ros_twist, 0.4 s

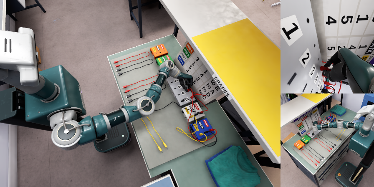R 723 -71 890, 1 -78 -62, 100 0 3, 0, tips 13 37 125, 16 58 127, 6 45 63, -11 43 56, -22 42 51. Base. Camera 330 -315 1723, 9 37 -92, 93 -36 -5

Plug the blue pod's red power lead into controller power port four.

twist: {linear: {x: 0.004, y: 0.004, z: 0.012}, angular: {x: 0.00, y: 0.00, z: 0.00}}
gripper: {position: 0.003}
thumb: {thumb_x: -0.007, thumb_y: -0.055, thumb_z: 0.019}
index: {index_x: -0.011, index_y: 0.066, index_z: 0.021}
middle: {middle_x: 0.000, middle_y: 0.000, middle_z: 0.000}
ring: {ring_x: 0.000, ring_y: 0.000, ring_z: 0.000}
little: {little_x: 0.000, little_y: 0.000, little_z: 0.000}
cmd_vel: {linear: {x: 0.000, y: 0.000}, angular: {z: -0.002}}
